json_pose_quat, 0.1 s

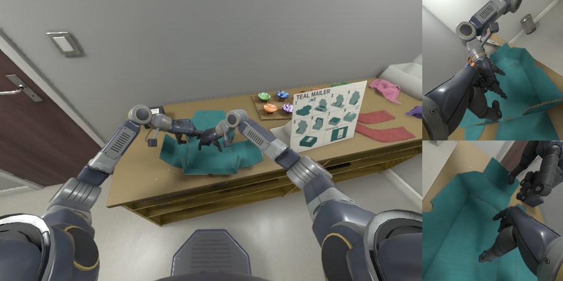R 523 6 836, 0 -3 -100, 16 99 -3, 66, tips 15 -11 123, 17 96 126, 6 44 74, -10 40 66, -21 39 60. L 508 81 920, 10 -24 -97, -15 96 -25, 30, tips 16 -16 107, 16 -78 107, 6 -44 74, -10 -40 66, -21 -39 60. Base. Head -1 51. Camera 111 1 1416, 63 -1 -78, -1 -100 0
{"right": {"position": [0.523, 0.006, 0.836], "rotation": [0.000, 0.081, 0.997, -0.013], "gripper": 0.066, "thumb": [0.015, -0.011, 0.123], "index": [0.017, 0.096, 0.126], "middle": [0.006, 0.044, 0.074], "ring": [-0.010, 0.040, 0.066], "little": [-0.021, 0.039, 0.060]}, "left": {"position": [0.508, 0.081, 0.920], "rotation": [0.043, -0.079, 0.988, -0.123], "gripper": 0.030, "thumb": [0.016, -0.016, 0.107], "index": [0.016, -0.078, 0.107], "middle": [0.006, -0.044, 0.074], "ring": [-0.010, -0.040, 0.066], "little": [-0.021, -0.039, 0.060]}, "base": [0.000, 0.000, 0.000], "head": [-0.009, 0.888]}

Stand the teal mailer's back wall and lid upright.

{"right": {"position": [0.487, -0.006, 0.835], "rotation": [-0.002, 0.084, 0.996, -0.012], "gripper": 0.071, "index": [0.015, 0.105, 0.124], "ring": [-0.010, 0.040, 0.065], "little": [-0.021, 0.039, 0.059]}, "left": {"position": [0.561, 0.078, 0.912], "rotation": [0.069, -0.066, 0.988, -0.124], "thumb": [0.016, -0.015, 0.107], "middle": [0.006, -0.044, 0.075], "ring": [-0.010, -0.040, 0.065]}}
